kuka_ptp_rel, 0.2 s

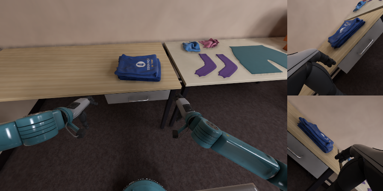R joints 12 45 -40 134 -19 -66 64, 461 -205 862, 47 0 -88, 88 0 47, 96, tips 15 -12 123, 22 105 125, 4 106 125. L joints 68 65 -83 140 19 -68 75, 443 203 903, 21 -3 -98, -96 17 -21, 96, tips 15 12 123, 21 -101 126, 4 -106 126. Torso joints 277. Base. Head -6 49. Camera 158 -8 1330, 66 -7 -75, -10 -99 0

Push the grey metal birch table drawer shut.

END
